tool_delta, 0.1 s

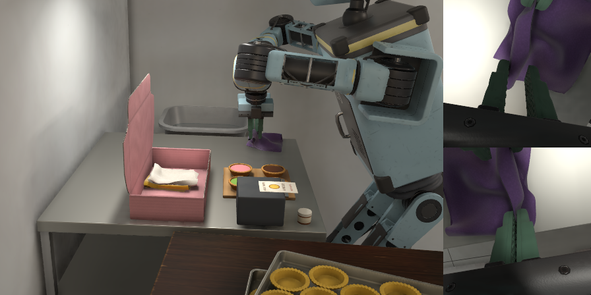R 130 538 1648, 5 95 -30, -100 6 3, 2. L 127 534 1570, 4 99 13, 100 -4 -3, 20. Base. Camera 580, 1 35 94, 100 -3 0

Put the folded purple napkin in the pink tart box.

R500501500500501500503 L501495499500496501509
